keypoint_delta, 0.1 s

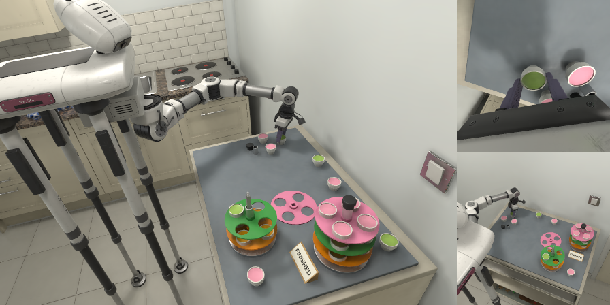R 170 756 1160, -16 98 10, -52 0 -86, 49. Base. Camera 808, -7 58 81, 99 11 0

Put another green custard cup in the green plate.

R499479497495500492505500509 B500500500
